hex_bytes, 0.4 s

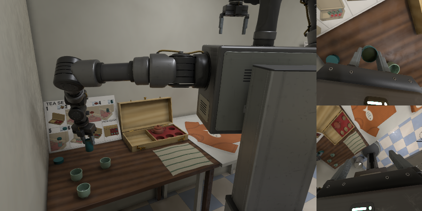R 375 -54 1078, 0 100 0, 100 0 7, 110. L -362 521 957, 7 95 30, 97 0 -23, 40. Base. Camera 619, 1 31 95, 100 -2 0

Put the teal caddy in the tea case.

800800800800800800000B35ACC88F800800800B7C800800800
